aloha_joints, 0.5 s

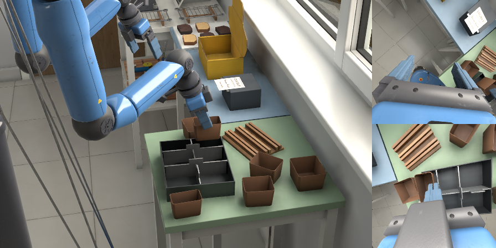R joints -27 2 98 -11 -83 45, 484 -57 911, 34 -3 -94, -31 -95 -8, 2. L joints 12 -7 125 0 -97 -166, 438 291 1006, 34 7 -94, 42 -90 8, 94. Torso joints 803. Base. Camera -137 -1320 1816, 34 77 -54, 91 -42 -3
[0.207, -0.130, 2.177, -0.002, -1.693, -2.895, 1.00, -0.469, 0.032, 1.703, -0.186, -1.441, 0.793, 0.02, 0.803, 0.000, 0.000, 0.000]

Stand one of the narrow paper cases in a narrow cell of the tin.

[0.207, -0.130, 2.177, -0.001, -1.692, -2.895, 1.00, -0.472, 0.036, 1.556, -0.191, -1.302, 0.822, 0.03, 0.803, 0.000, 0.000, 0.000]
